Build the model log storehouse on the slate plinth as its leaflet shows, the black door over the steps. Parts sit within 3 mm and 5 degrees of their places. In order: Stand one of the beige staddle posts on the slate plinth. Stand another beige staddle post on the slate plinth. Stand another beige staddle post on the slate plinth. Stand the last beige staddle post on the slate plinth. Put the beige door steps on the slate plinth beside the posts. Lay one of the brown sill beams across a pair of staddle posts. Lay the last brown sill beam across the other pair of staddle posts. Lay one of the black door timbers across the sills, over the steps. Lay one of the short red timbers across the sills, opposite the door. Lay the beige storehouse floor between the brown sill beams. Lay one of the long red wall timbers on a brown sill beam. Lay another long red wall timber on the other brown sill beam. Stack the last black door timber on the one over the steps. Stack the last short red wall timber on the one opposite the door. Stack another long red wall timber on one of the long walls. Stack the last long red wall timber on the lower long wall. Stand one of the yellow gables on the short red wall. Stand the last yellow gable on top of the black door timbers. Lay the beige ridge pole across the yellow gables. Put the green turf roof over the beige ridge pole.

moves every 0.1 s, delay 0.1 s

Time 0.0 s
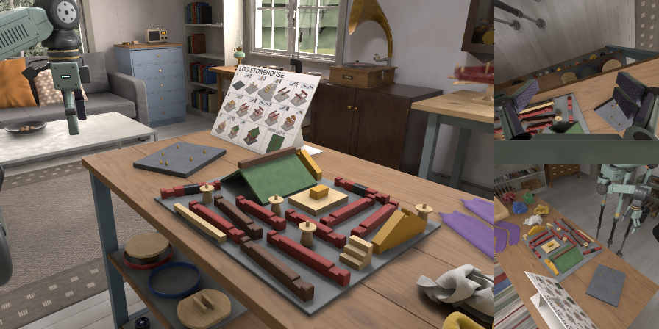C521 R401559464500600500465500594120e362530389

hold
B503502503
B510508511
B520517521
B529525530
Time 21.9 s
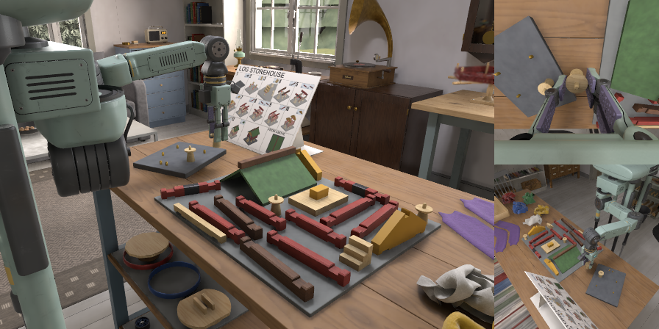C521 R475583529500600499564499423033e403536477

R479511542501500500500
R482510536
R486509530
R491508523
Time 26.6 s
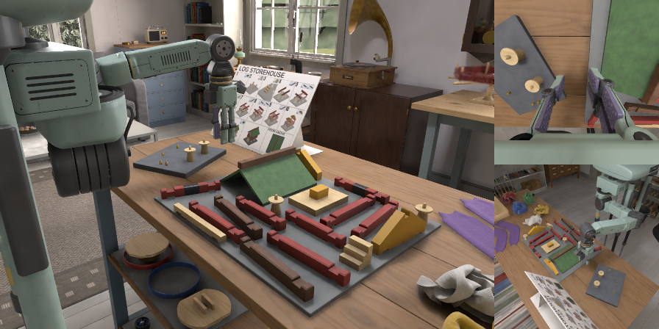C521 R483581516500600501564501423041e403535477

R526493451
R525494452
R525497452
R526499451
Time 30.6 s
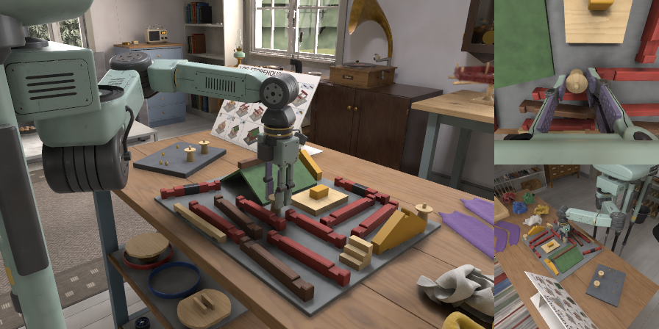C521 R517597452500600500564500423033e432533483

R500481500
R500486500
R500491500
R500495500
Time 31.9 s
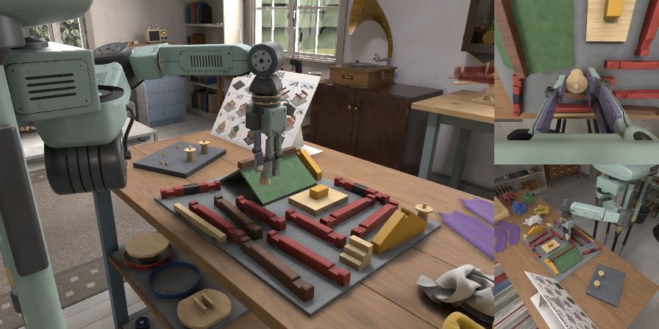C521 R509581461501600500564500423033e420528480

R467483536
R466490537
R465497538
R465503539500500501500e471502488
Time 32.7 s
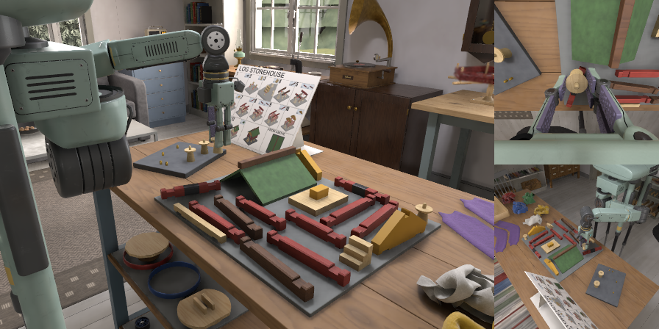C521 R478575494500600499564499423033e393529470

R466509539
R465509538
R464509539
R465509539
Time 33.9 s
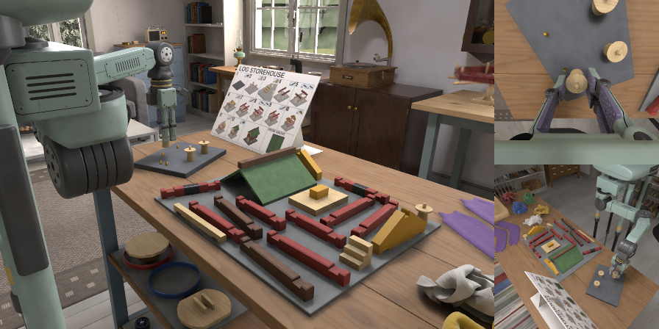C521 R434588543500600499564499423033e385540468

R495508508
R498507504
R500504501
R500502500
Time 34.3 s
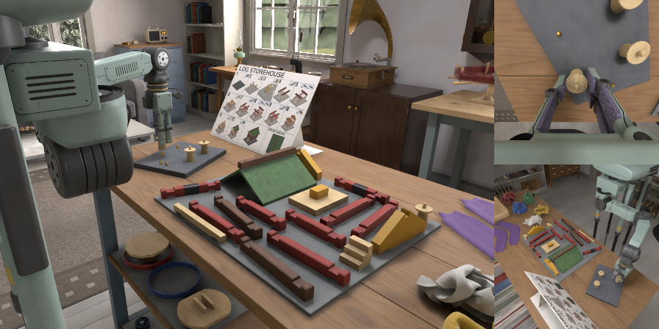C521 R430592547500600500564500423033e386541469

hold
hold
hold
R501505499
R501509499
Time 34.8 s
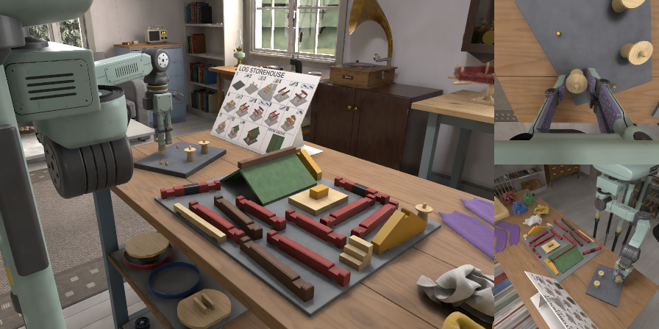C521 R430592547500600500564500423033e386542469

R500511500
R500509500
R500507500
R500505500
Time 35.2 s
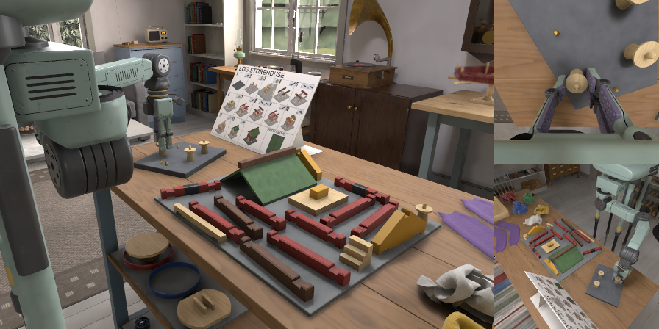C521 R431596547500600500564500423033e385544469

hold
R500502500
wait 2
R500502500500500500515
R500502500500500500513
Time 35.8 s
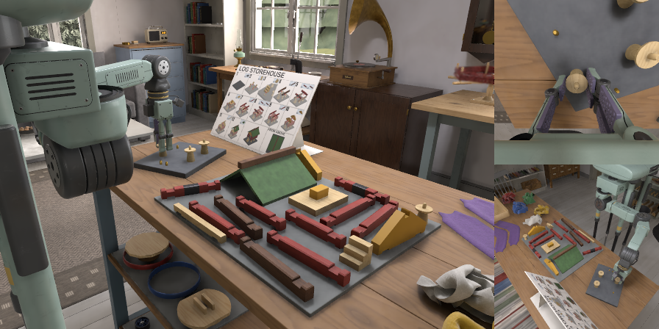C521 R431597547500600500564500423033e385544469

R500501500
hold
hold
hold
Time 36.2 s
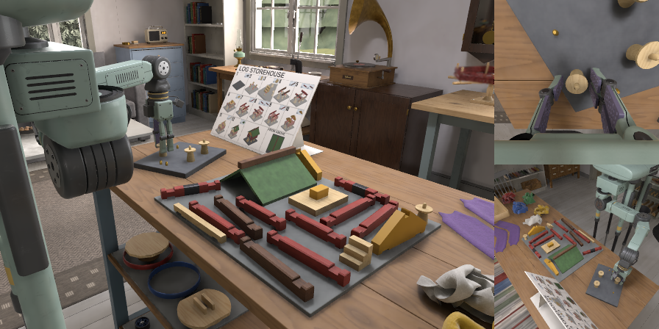C521 R430598547500600500564500423046e385544469

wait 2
R500491500500500500504
R502481499
R509473495
R517471489
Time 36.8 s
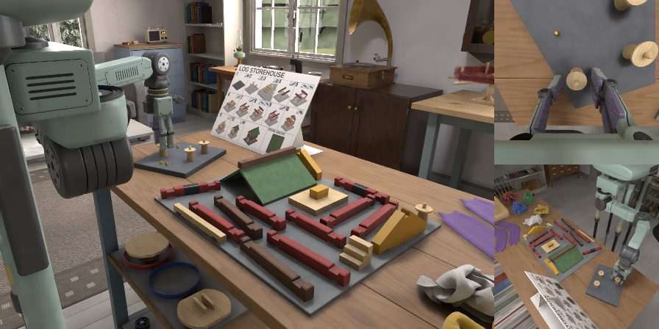C521 R431594546500600500564500423051e385542469

R529479481
R539489476
R544495473
R545495472e510499506
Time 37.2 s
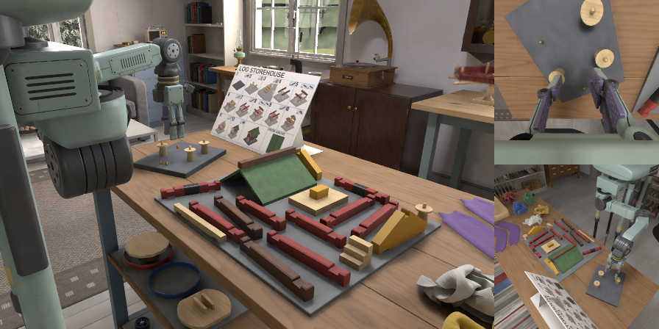C521 R443584539500600500564500423050e387537469

R545495472
R544495473
R545495472
R544495472
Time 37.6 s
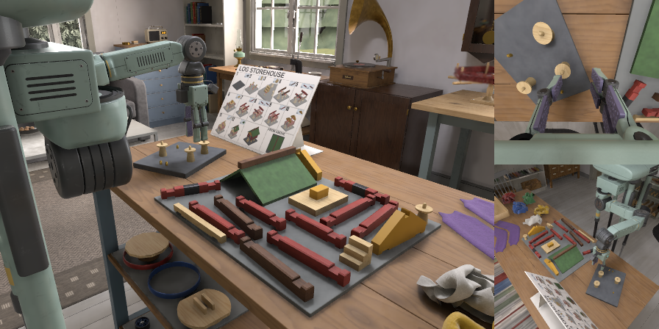C521 R462582527500600500564501423050e392536472

R543495473
R543495473
R544495473
R543495473
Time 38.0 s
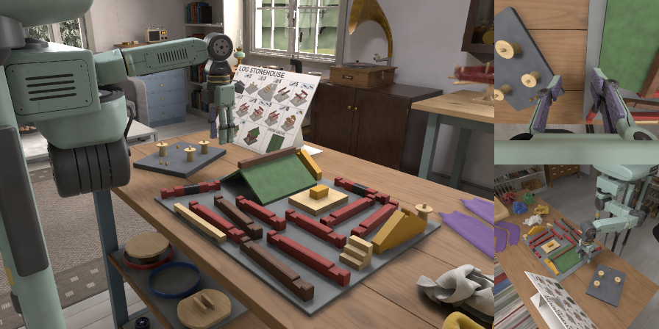C521 R482580514499600500564500423050e402533476

R544495472
R545496472
R543497473
R544498472
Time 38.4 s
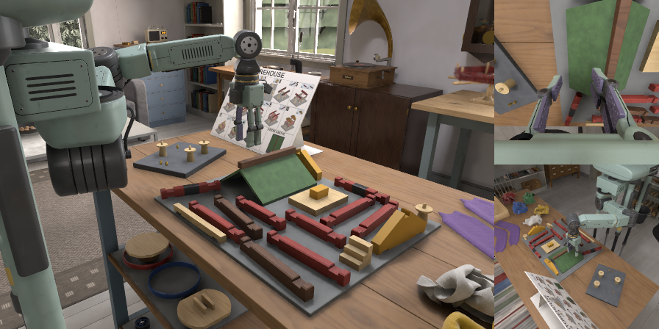C521 R502578502499600500564500423050e415530480

R545499472
R544501472
R544502472e540502502
R544503473
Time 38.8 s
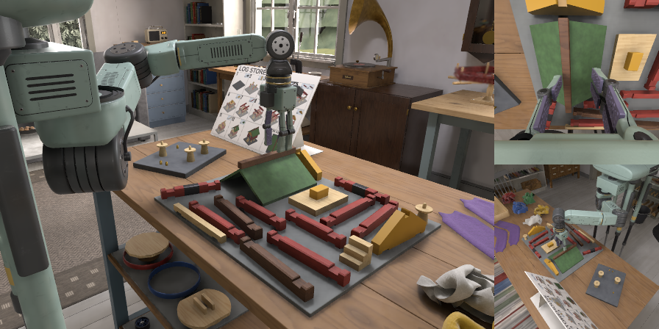C521 R521578490499600500564500423050e432528481

R544504473
R545505472
R544506472
R543506473
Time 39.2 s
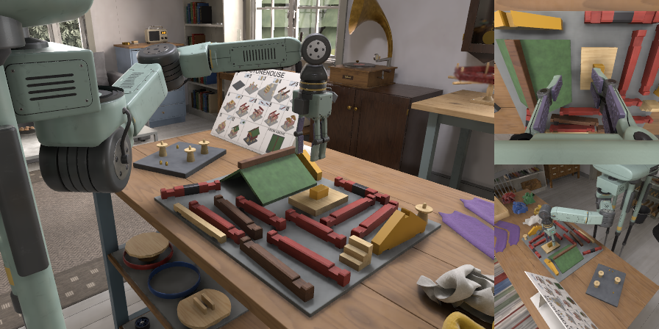C521 R541579478499600500564500423050e452528480

R543507473
R544507472
R544506472
R544506473
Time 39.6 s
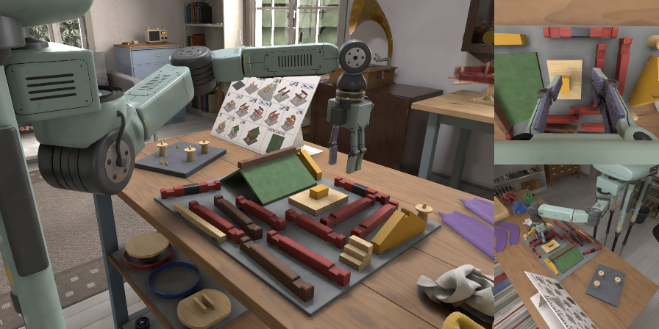C521 R560582466499600500564500423050e471530475

R543506474
R544507472
R543507472
R542506473
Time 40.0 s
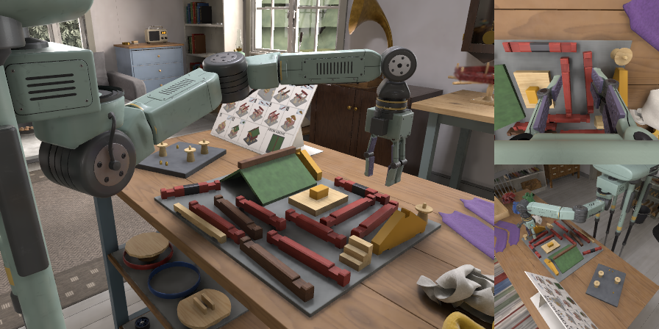C521 R580585453499600500564500423050e491532464

R538506477
R530506482
R520508489
R512510494
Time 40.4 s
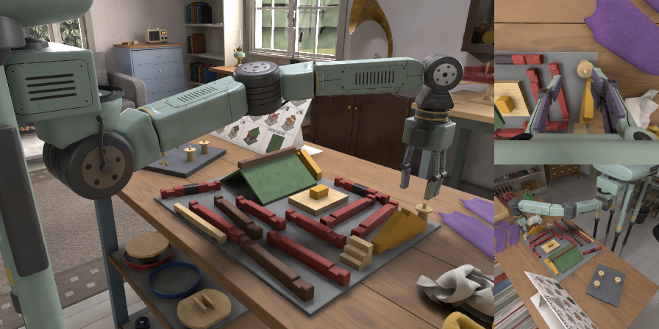C521 R596588443499600500564500423050e507535449

R505510498
R502507499
R500504501
R500502500
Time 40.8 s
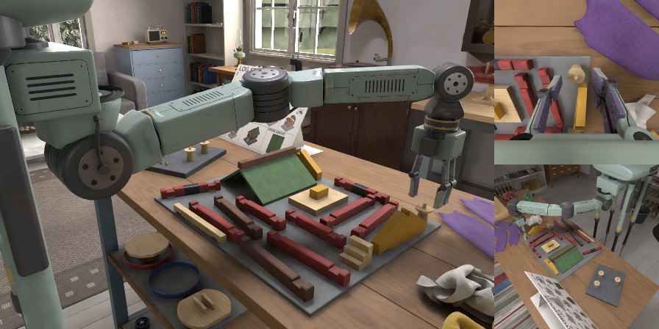C521 R599591441500600500564500423050e509537445

hold
hold
R500500500
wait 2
R499507500
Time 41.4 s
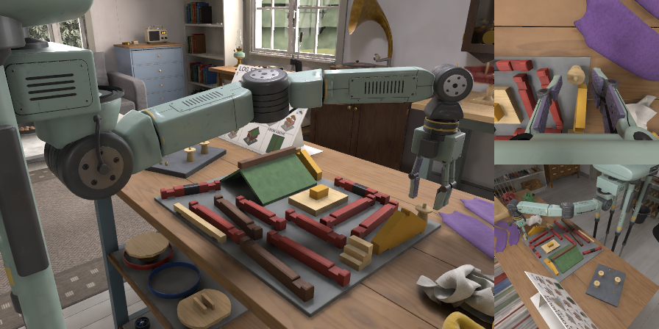C521 R599592441500600500564500423050e509538446

R498514500
R498516500
R500513500
R500509500
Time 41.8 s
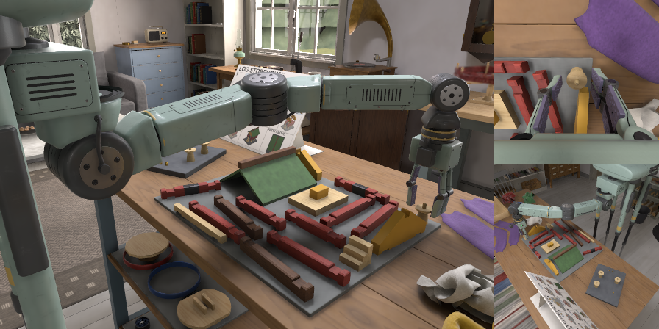C521 R599597441500600500564500423050e509540447

R500506500
R500503500
hold
R500500500500500499474
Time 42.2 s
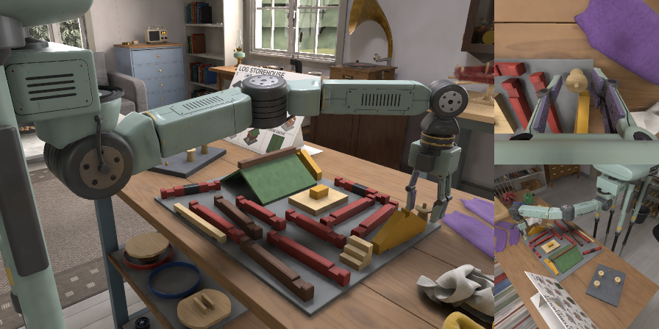C521 R599600441500600500564500423050e509541448

hold
R500500501500500500500
R500500500
hold
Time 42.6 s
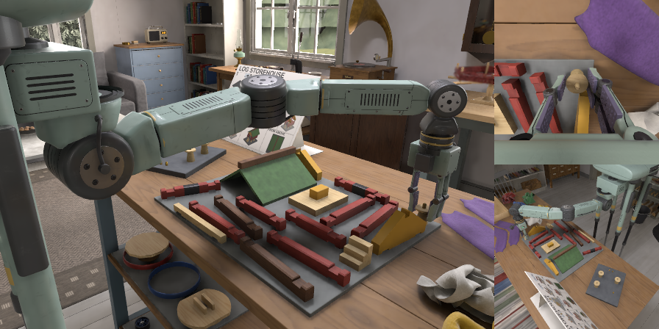C521 R599600441500600500564500423034e508541448

hold
hold
hold
R500499500
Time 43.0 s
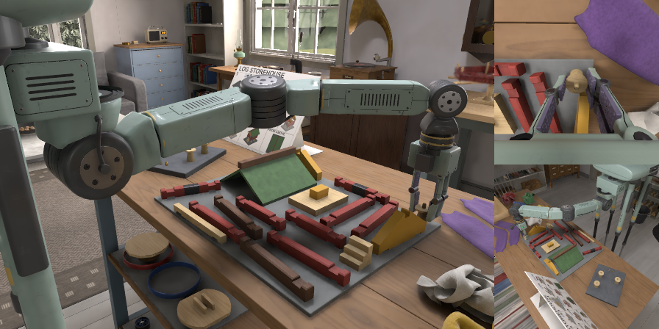C521 R599600441500600500564500423033e508541448

R500491500
R500481500
R500478500
R500481500
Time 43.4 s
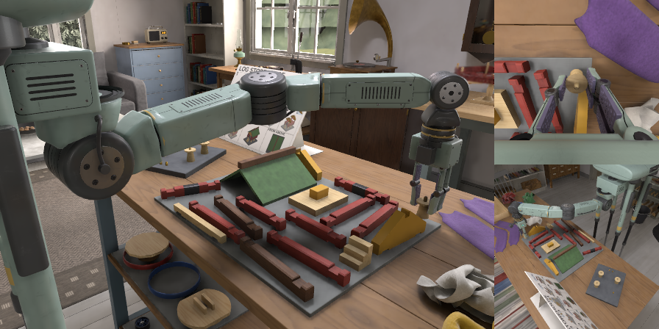C521 R599594441501600500564500423033e508539448

R500486500
R500492500
R500495500
hold
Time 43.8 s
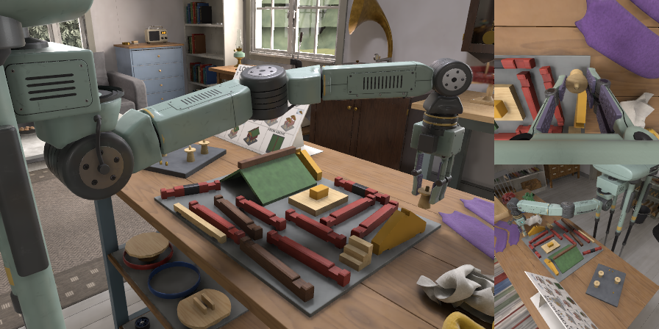C521 R599589441500600500564500423033e509536446

hold
hold
R493498506
R484496513
R473494521
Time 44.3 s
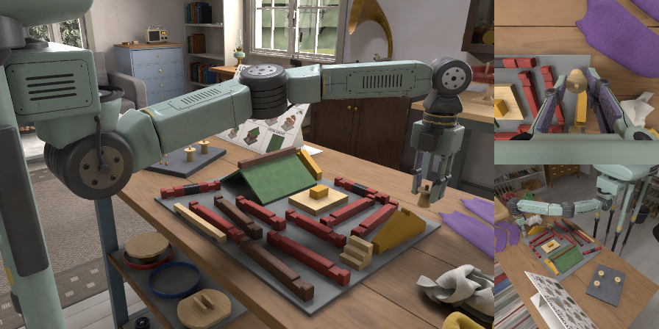C521 R598588442500600500564500423033e507536448

R465493527
R460492531
R459491532
R459491532
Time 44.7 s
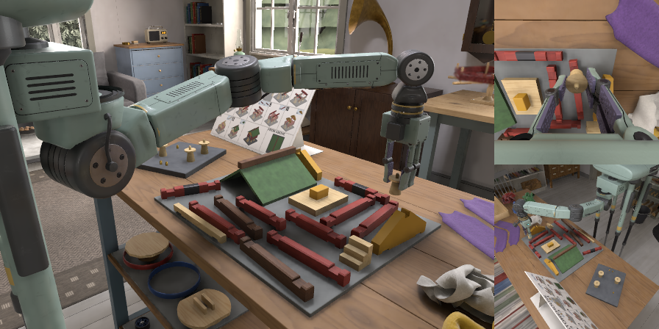C521 R583585453501600500564500423033e493532462

R457491533
R458491532
R459491532e461499519
R458491533e459500517
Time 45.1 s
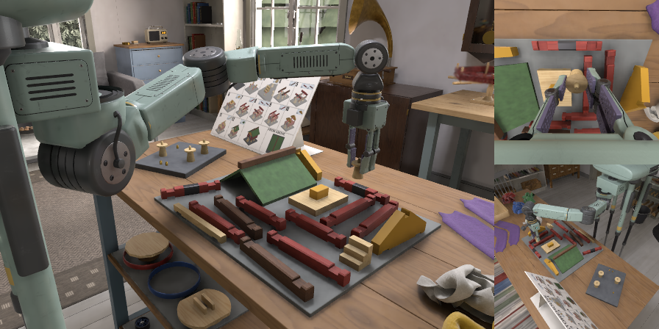C521 R565581467501600500564499423033e475529473

R458492533e460496513
R458492532e461496510
R458491533
R459491533
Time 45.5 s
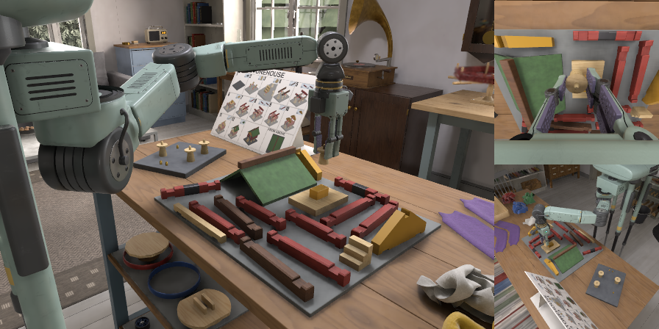C521 R546578482501600500564500423033e456528479

R459491533
R459492531
R458494532
R458497533
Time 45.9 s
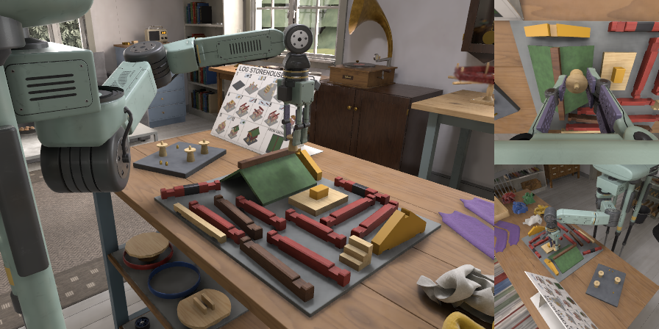C521 R528574496501600500563499423033e440527481

R459501533
R458504533
R457505533
R458505532
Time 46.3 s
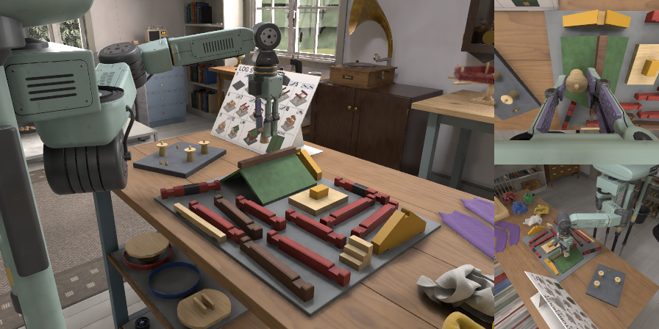C521 R509574510501600500564499423033e425528481

R458506533
R459506532
R458506533
R459505532
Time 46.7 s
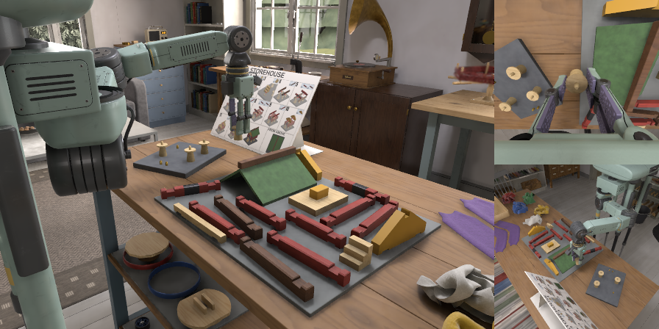C521 R491576525501600500564499423033e414531479

R459505532
R459506532
R458507533
R458507533
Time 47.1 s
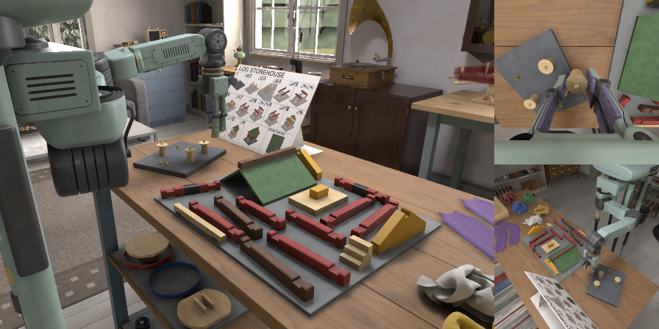C521 R472579539501600499564499423033e407533478

R459508532
R461511530
R461515531
R466515527
